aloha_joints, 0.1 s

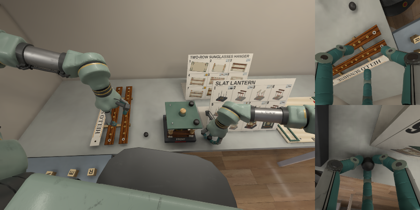R joints 83 48 -114 115 -130 77 -36, 408 -238 817, 0 1 -100, -6 -100 -1, 23, tips 0 -18 147, 17 10 147, -17 10 147. L joints 119 51 -125 134 -108 83 -117, 362 236 999, 0 0 -100, -98 -19 0, 62, tips 0 39 147, 34 -19 147, -34 -19 146. Torso joints 399. Base. Head 8 50. Camera 101 11 1429, 63 9 -77, 14 -99 0
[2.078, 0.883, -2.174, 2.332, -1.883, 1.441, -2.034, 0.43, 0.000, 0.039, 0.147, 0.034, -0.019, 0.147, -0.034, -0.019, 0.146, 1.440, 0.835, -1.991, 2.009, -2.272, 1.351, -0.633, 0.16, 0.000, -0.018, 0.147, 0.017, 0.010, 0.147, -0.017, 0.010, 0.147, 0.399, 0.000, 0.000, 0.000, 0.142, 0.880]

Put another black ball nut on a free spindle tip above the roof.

[2.077, 0.883, -2.174, 2.331, -1.883, 1.441, -2.035, 0.43, 0.000, 0.039, 0.146, 0.034, -0.019, 0.147, -0.033, -0.019, 0.147, 1.440, 0.835, -1.991, 2.008, -2.273, 1.351, -0.633, 0.04, 0.000, -0.004, 0.140, 0.001, 0.001, 0.137, 0.000, 0.000, 0.137, 0.399, 0.000, 0.000, 0.000, 0.142, 0.880]
